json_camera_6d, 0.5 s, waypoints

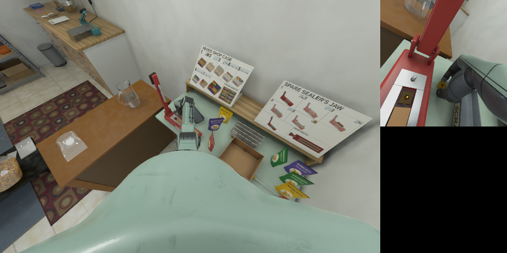R -95 -128 1097, 0 51 86, -51 -74 44, 11, tips 20 35 149, 21 76 150, 8 53 77, -13 51 68. Camera 1644, 0 -51 -86
{"arm": {"position": [-0.095, -0.128, 1.097], "rotation": [-0.858, 0.442, -0.260, -0.513, -0.737, 0.440], "gripper": 0.011, "thumb": [0.020, 0.035, 0.149], "index": [0.021, 0.076, 0.150], "middle": [0.008, 0.053, 0.077], "ring": [-0.013, 0.051, 0.068]}}

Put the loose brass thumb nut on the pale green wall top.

{"arm": {"position": [-0.095, -0.128, 1.097], "rotation": [-0.859, 0.442, -0.260, -0.513, -0.737, 0.440], "gripper": 0.022, "thumb": [0.020, 0.026, 0.149], "index": [0.020, 0.084, 0.150], "middle": [0.008, 0.053, 0.079], "ring": [-0.013, 0.050, 0.071]}}
